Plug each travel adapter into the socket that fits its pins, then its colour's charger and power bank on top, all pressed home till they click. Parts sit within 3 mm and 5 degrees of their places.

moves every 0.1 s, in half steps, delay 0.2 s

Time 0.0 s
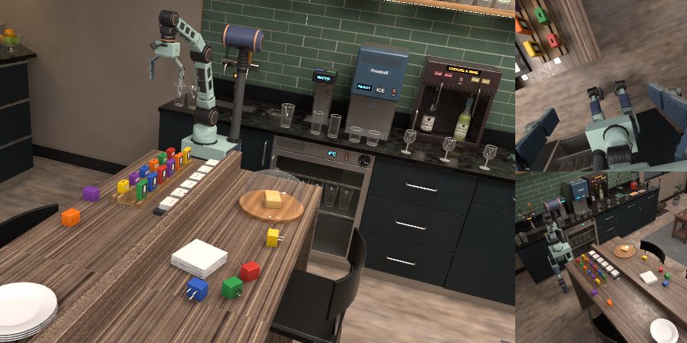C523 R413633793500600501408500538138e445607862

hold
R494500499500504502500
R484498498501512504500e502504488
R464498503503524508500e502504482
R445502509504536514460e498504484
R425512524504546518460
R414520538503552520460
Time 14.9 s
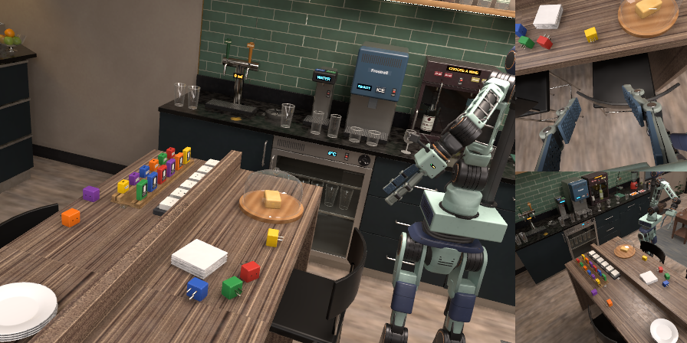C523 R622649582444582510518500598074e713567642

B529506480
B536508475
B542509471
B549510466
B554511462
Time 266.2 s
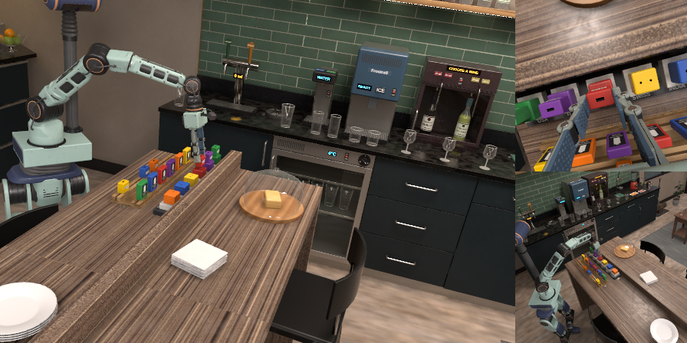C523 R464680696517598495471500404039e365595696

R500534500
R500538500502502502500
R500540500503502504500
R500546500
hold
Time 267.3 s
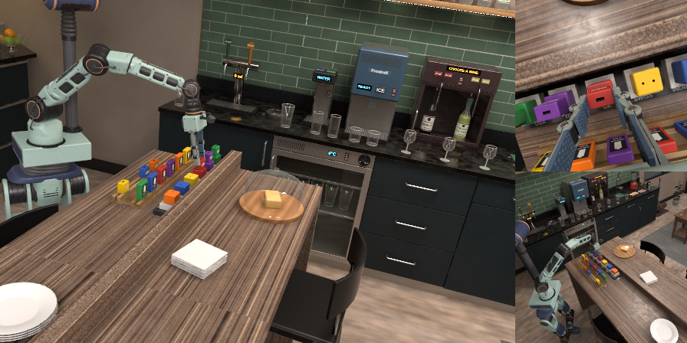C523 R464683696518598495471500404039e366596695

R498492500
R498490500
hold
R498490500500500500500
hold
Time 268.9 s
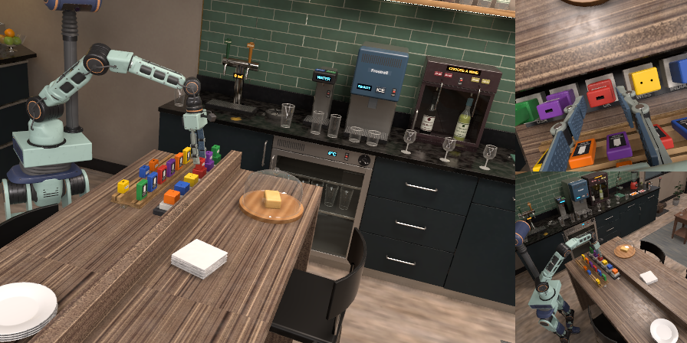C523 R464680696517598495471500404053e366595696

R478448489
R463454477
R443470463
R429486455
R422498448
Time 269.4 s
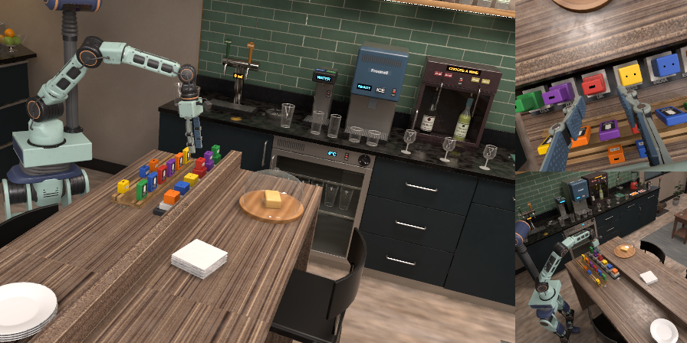C523 R458668692517598495471500404056e359589696

R418506444
R418510444e434470491
R418512444e437472494
R418514446e441476500
R418516448
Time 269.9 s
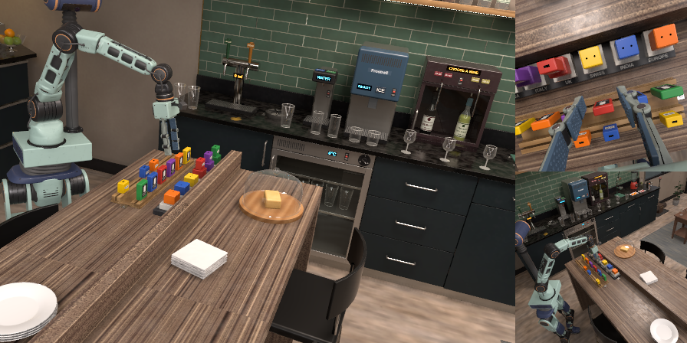C523 R434669676518598495471501404056e337577693

R418518446
R418520446498500502500
R420526446
R425532450500500502500
R433538454
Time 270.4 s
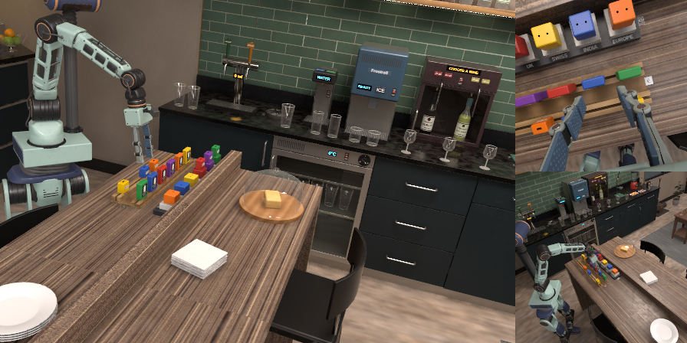C523 R412674661518598495471500404056e323572696

R445540463500500502500
R462534475
R478524485
R491512493
R498504498
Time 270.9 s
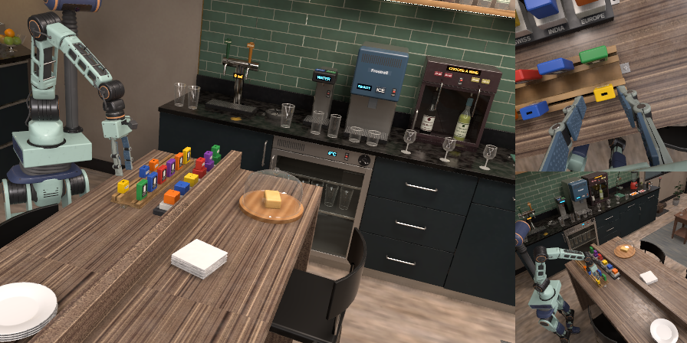C523 R399683652517598495471501404056e319571694

hold
hold
R500512500
R500528502
R500544502
R502550502
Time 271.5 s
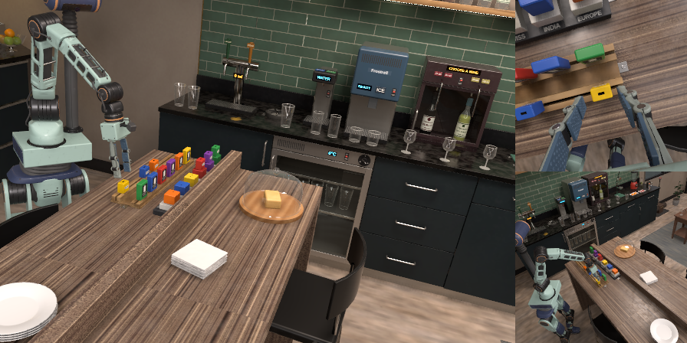C523 R398685652517598495471500404056e320571693

R502540500
R500524500
R498510500
hold
hold
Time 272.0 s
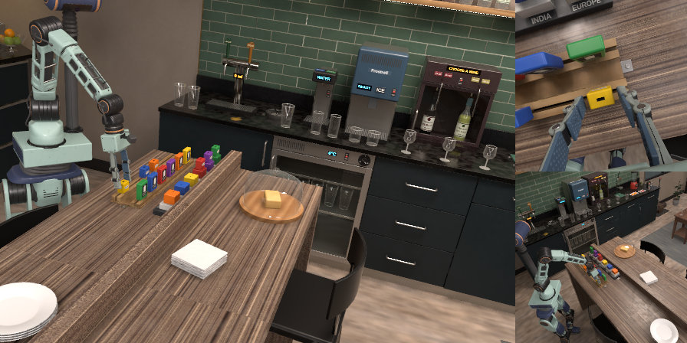C523 R398695652517599495471500404056e323574688

R502500500500500500460
R502500500500500500460
R500500500500500500460
R500500500500500500460
R500500500500500500460
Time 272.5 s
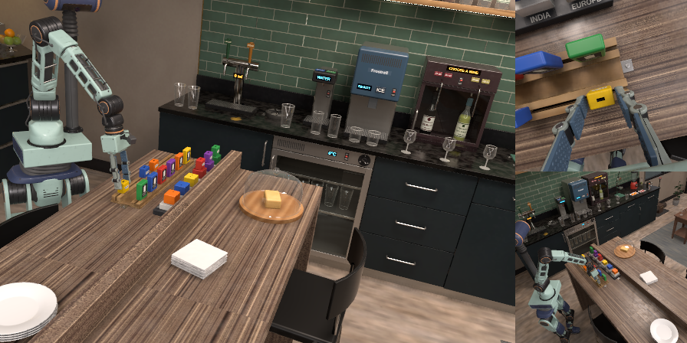C523 R398696652517598495471500404044e323574688

hold
hold
hold
R500492500
R500482500
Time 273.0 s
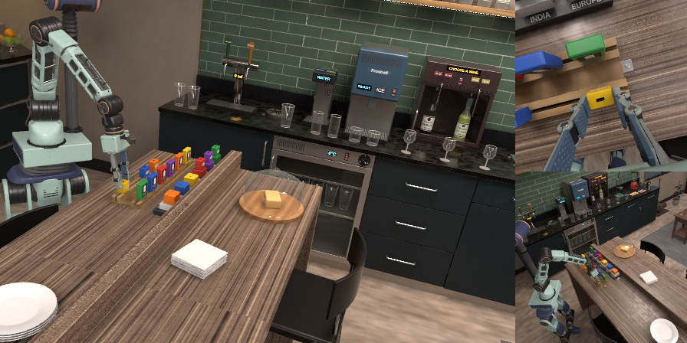C523 R398696652517598495471500404039e323574688

R500468502
R503454504
R513440506
R528434510
R549436518
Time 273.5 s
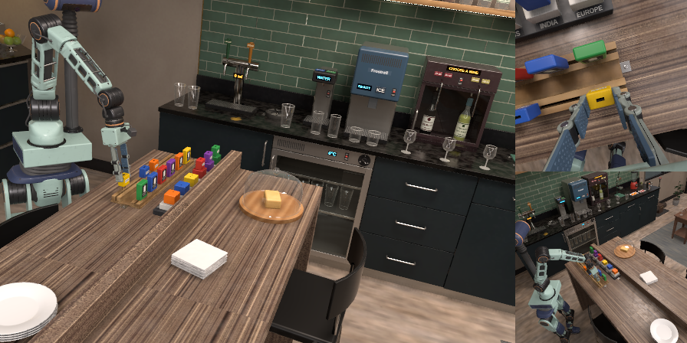C523 R399685653517598495471500404039e321572693

R566444525
R579454530
R585464531
R587470533e547522475
R591474534
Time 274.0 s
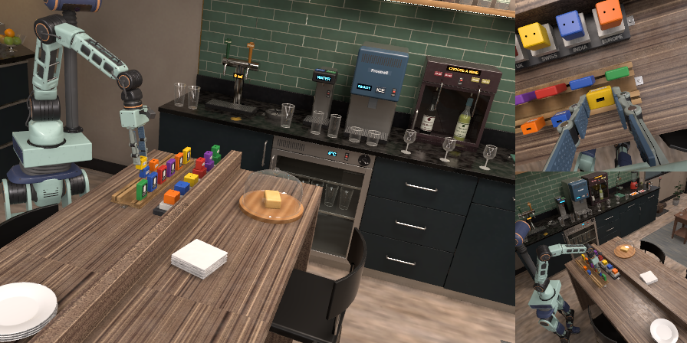C523 R418671660516599495471500404039e328574693

R593480534
R594486536
R594496536
R589506534
R579518530
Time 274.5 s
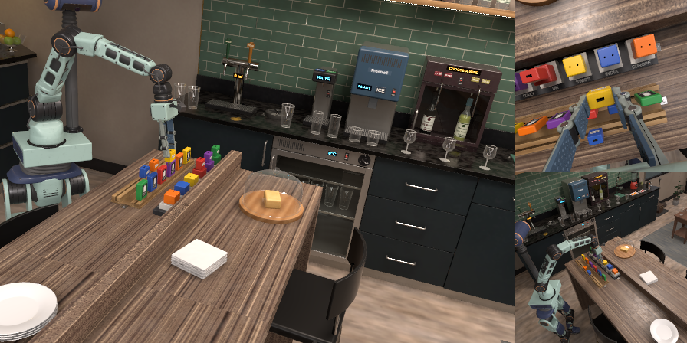C523 R443666670516599495471500404039e346583688

R561528522
R542528514
R523524509
R508516503
R502512500
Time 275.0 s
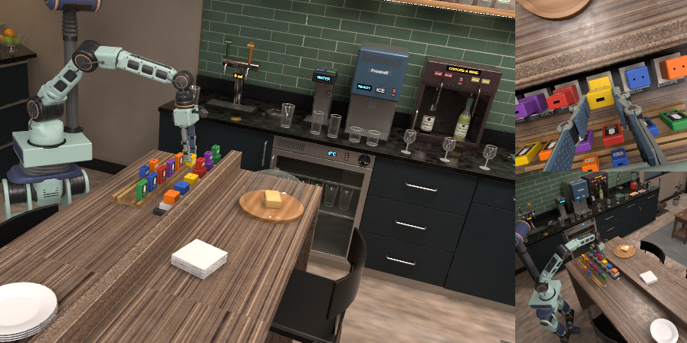C523 R457672675516599495471500404039e358592689

hold
hold
hold
R500504500
R500510500
R500514500
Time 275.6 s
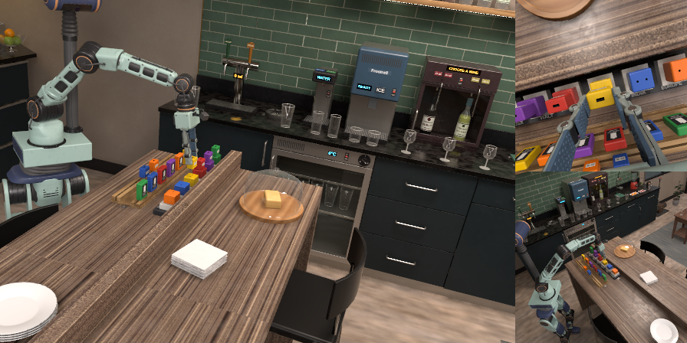C523 R458675675516599495471500404039e360593688

R500510500
R500510500
R500508500
R500508500
R500508500
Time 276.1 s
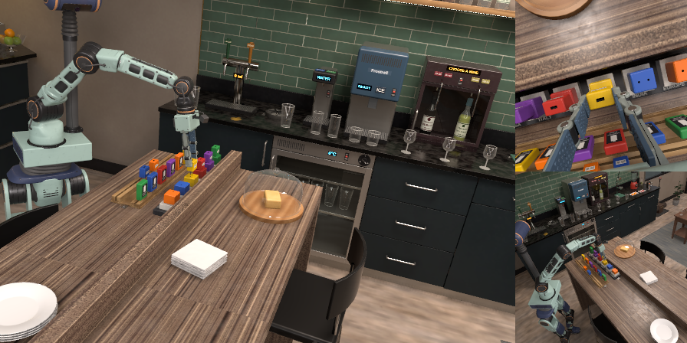C523 R458677675516599495471500404039e360593688

R500508500
R500508500
hold
hold
hold
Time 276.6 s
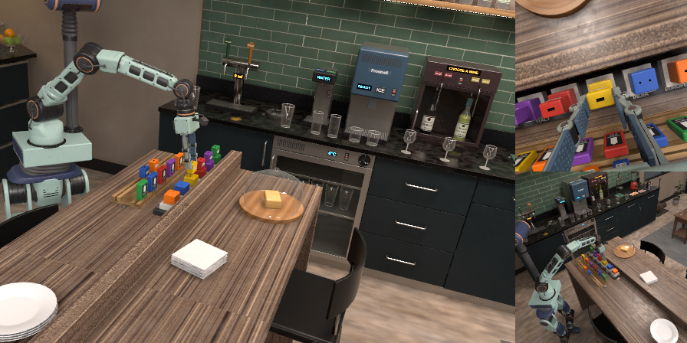C523 R458680675516599495471500404039e360594688

R500506500
R500512500
R500520500
R500528500
R500532500502500502500
R500538500
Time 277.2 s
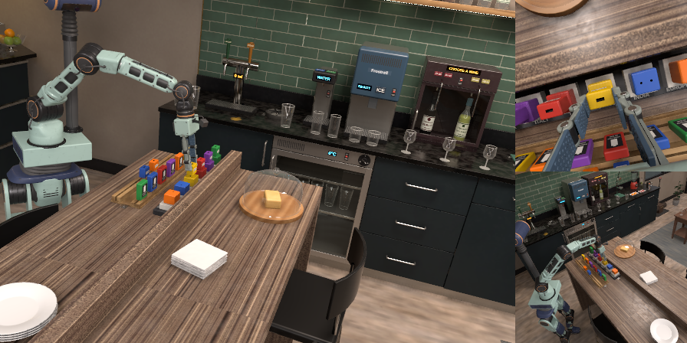C523 R458682675517598495471500404039e361594688

R500538500501500504500
R500544500
hold
hold
R500538500
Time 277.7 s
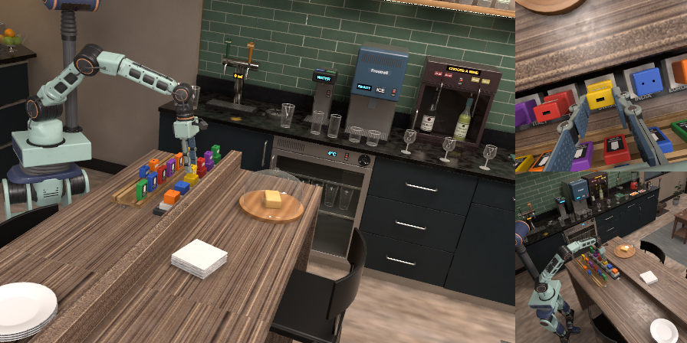C523 R458683675517598495471500404039e362595687

R500530500
R500518500
R500506500500500502500
R498496500
R498490500
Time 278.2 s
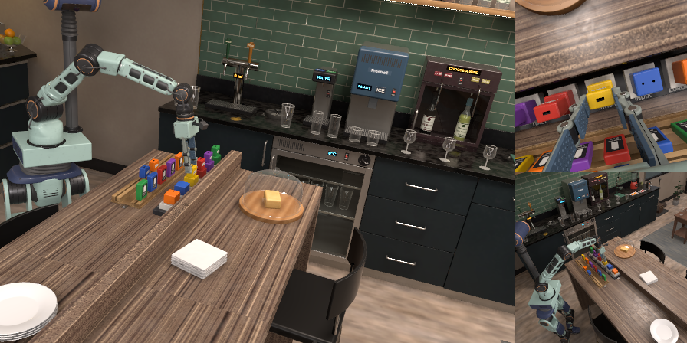C523 R458683675517598495471500404039e361595687

hold
hold
R498490500500500500514
hold
hold
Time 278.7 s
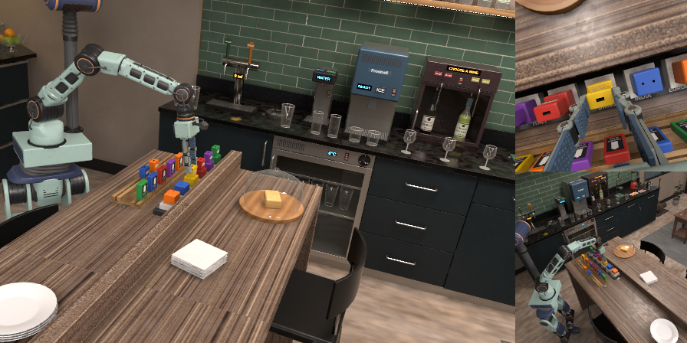C523 R458683675516599495471500404042e361594688

hold
hold
hold
hold
R500490500
R498478500
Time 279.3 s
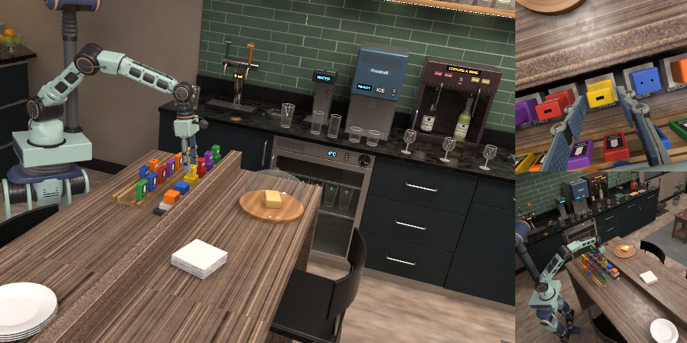C523 R458682675516599495471500404053e361594688

R492462503
R483452506500500500503
R463452513e460464505
R442462520e443454510
R422478523e430446520
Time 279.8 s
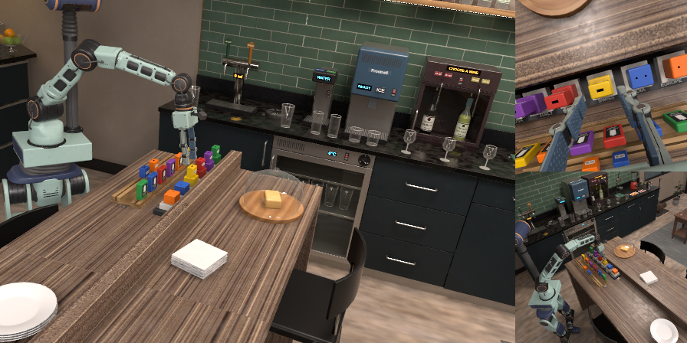C523 R455673676516599495471500404056e358591689

R411496528e423444527
R403510531e422448533
R403518531e426454538
R409530530e437464539
R417540527
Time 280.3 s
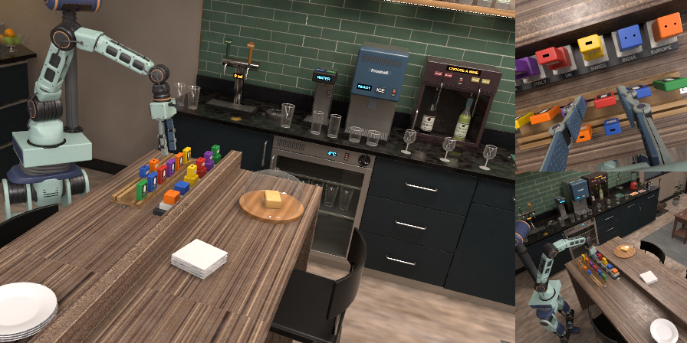C523 R432670683517598495471500404056e338577695

R429546524500500502500
R440546520
R457536514
R473524508
R486512504
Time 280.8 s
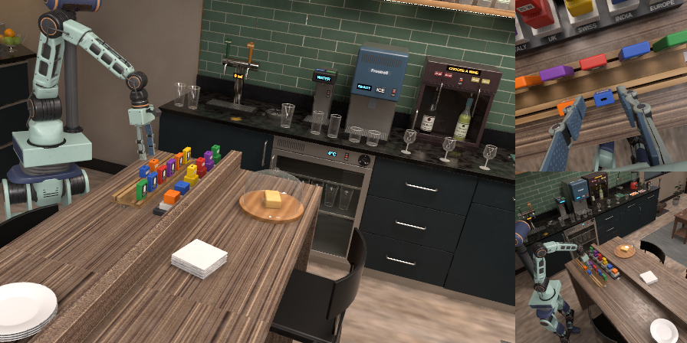C523 R412681690517598495471500404056e325569705

hold
hold
hold
R502508500
R502520500
